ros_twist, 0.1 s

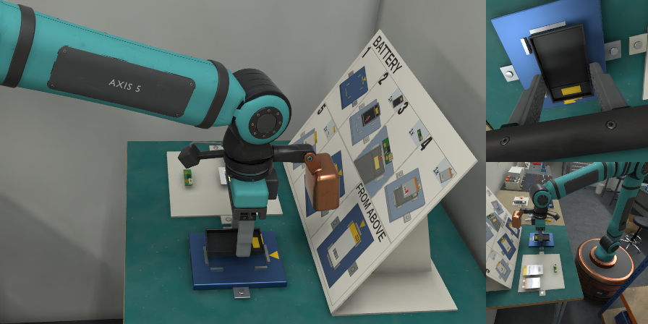R 670 -90 47, 0 1 -100, 39 92 1, 53. Camera 212 -779 716, 46 70 -54, 86 -50 7

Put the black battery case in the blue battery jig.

twist: {linear: {x: 0.000, y: 0.000, z: 0.000}, angular: {x: 0.00, y: 0.00, z: 0.00}}
gripper: {position: 0.051}
